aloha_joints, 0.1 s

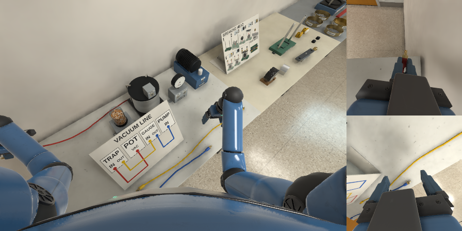R joints 5 9 105 9 -112 -8, 489 -220 137, 6 14 -99, 11 -98 -13, 86. L joints 54 28 73 -27 -85 60, 340 742 145, -22 47 -85, 90 43 1, 14. Torso joints 800. Base. Camera 97 -2 860, 51 -2 -86, -3 -100 0
[0.938, 0.489, 1.273, -0.474, -1.486, 1.050, 0.15, 0.089, 0.158, 1.836, 0.155, -1.946, -0.138, 0.91, 0.800, 0.000, 0.000, 0.000]

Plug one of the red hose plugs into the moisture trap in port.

[0.954, 0.483, 1.436, -0.460, -1.542, 0.861, 0.00, 0.119, 0.157, 1.833, 0.235, -1.925, -0.185, 0.88, 0.800, 0.000, 0.000, 0.000]
